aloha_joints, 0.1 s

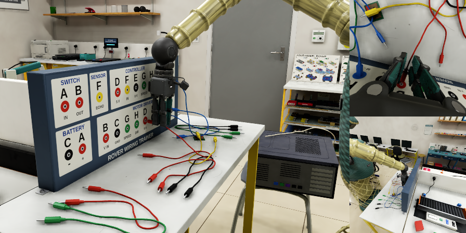R joints 124 21 43 104 -63 -52 61, 734 -54 941, 4 1 -100, 0 100 1, 17. Torso joints 636. Camera 224 888 1233, 42 -87 -25, -90 -44 1
[2.167, 0.366, 0.743, 1.815, -1.105, -0.913, 1.072, 0.15, 0.636]

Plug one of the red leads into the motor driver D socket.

[2.178, 0.368, 0.736, 1.840, -1.131, -0.894, 1.100, 0.15, 0.635]
